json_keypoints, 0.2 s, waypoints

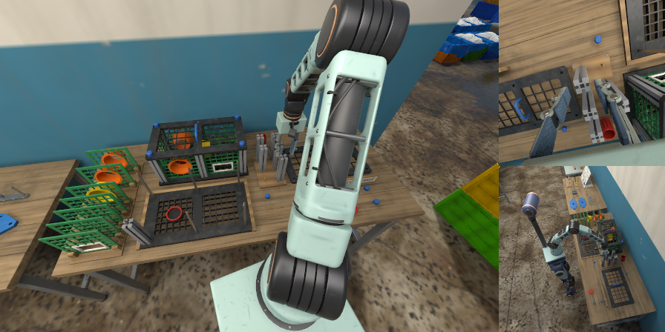R 490 -235 218, 0 0 -100, 19 98 0, 50. Base. Head -20 50. Camera -8 109 818, 60 -22 -77, -34 -94 0
{"arm": {"points": [490.6, -234.6, 338.3, 483.7, -269.1, 218.3, 496.8, -199.9, 218.3]}, "base": [0.0, 0.0, 0.000], "head": [-0.349, 0.874]}

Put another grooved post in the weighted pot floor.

{"arm": {"points": [491.7, -234.4, 324.8, 485.3, -266.0, 204.8, 497.3, -202.7, 204.8]}, "base": [-0.2, 0.1, 0.000]}
